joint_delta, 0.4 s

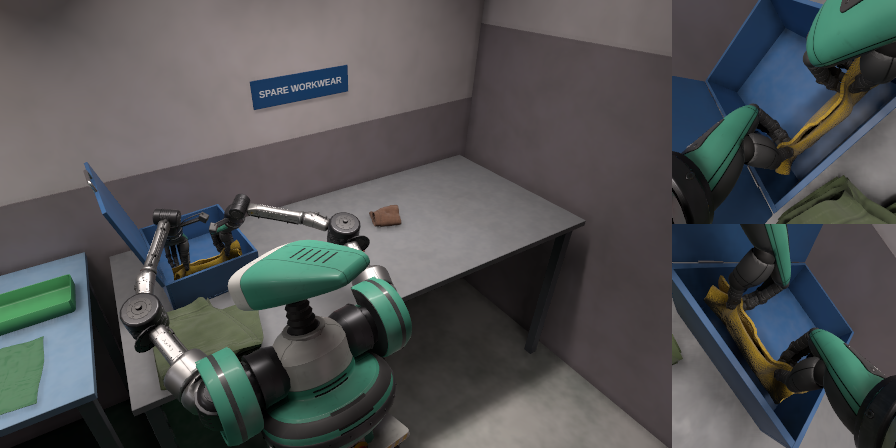R joints 125 19 -90 67 -94 69 -153, 698 -11 121, -4 -2 -100, 92 40 -5, 2, tips 16 40 124, 19 59 126, 4 55 125, -12 51 122, -28 53 109. L joints 122 20 -83 53 85 -86 19, 705 120 120, -27 8 -96, -93 22 28, 2, tips 14 -37 125, 19 -54 126, 5 -54 126, -13 -48 122, -28 -49 110. Torso joints 92. Base. Camera -529 305 1003, 71 -44 -55, -55 -83 -4

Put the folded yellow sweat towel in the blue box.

R472461492432517518462498t502531484i501483493m501491495r500500500l500500500 L473449494409502484457498t505466484i501519491m500511495r500501500l500500500 B500500500
